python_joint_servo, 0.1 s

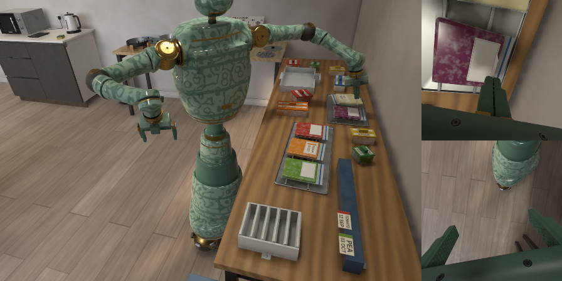R joints 51 83 -53 115 144 -124 100, 294 -397 1094, -31 15 -94, 42 91 0, 110. L joints 16 89 -40 68 110 -61 -48, 333 716 988, 17 16 -97, 68 69 24, 0. Torso joints 448. Base. Camera 1246 -640 1702, -75 37 -55, 47 88 -6
right.servo_j([0.895, 1.446, -0.918, 2.004, 2.514, -2.165, 1.744])
right.gripper.move(0.110)
left.servo_j([0.284, 1.546, -0.693, 1.192, 1.913, -1.070, -0.840])
left.gripper.move(0.000)
torso.move(0.448)
base.move(0.000, 0.000, 0.000)

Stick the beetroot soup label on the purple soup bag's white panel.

left.servo_j([0.294, 1.506, -0.685, 1.153, 1.890, -1.084, -0.866])
